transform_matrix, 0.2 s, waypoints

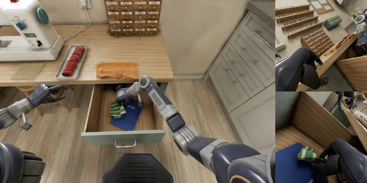R 465 96 89, -1 15 -99, -2 99 15, 0, tips 15 39 123, 17 54 124, 7 45 62, -10 43 56, -22 42 51. L 456 380 228, 57 -48 -67, -51 43 -74, 22, tips 15 -21 124, 15 -73 125, 7 -44 74, -10 -40 66, -21 -39 59. Base. Head 0 55. Camera 105 2 744, 57 0 -82, 0 -100 0
right matrix: -1.000 -0.021 -0.008 0.465 -0.022 0.988 0.153 0.096 0.005 0.153 -0.988 0.089; gripper: 0.000; thumb: 0.015 0.039 0.123; index: 0.017 0.054 0.124; middle: 0.007 0.045 0.062; ring: -0.010 0.043 0.056; little: -0.022 0.042 0.051
left matrix: -0.646 -0.512 0.566 0.456 -0.763 0.432 -0.481 0.380 0.002 -0.742 -0.670 0.228; gripper: 0.022; thumb: 0.015 -0.021 0.124; index: 0.015 -0.073 0.125; middle: 0.007 -0.044 0.074; ring: -0.010 -0.040 0.066; little: -0.021 -0.039 0.059
base: 0.000 0.000 0.000
head: 0.001 0.961

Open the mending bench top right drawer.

right matrix: -1.000 -0.021 -0.009 0.464 -0.022 0.989 0.143 0.093 0.006 0.144 -0.990 0.085; thumb: 0.017 0.054 0.117; index: 0.019 0.039 0.118; little: -0.021 0.041 0.051
left matrix: -0.646 -0.512 0.566 0.456 -0.763 0.432 -0.481 0.380 0.002 -0.742 -0.670 0.229; thumb: 0.015 -0.022 0.124; middle: 0.007 -0.044 0.073; little: -0.022 -0.039 0.058
